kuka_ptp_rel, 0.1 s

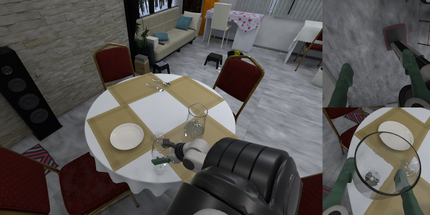R joints -28 33 109 43 -30 -15, 340 -398 141, 75 13 -64, 17 -99 0, 81. L joints 16 139 112 -39 89 -161, 271 287 602, 0 0 -100, 0 -100 0, 100. Torso joints 887. Camera 99 -68 794, 43 -60 -67, -81 -58 0

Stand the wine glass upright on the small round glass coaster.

R: PTP_REL {A1 -0.67, A2 1.17, A3 1.95, A4 -1.21, A5 -0.57, A6 2.60}
R: GRIP(70.0)
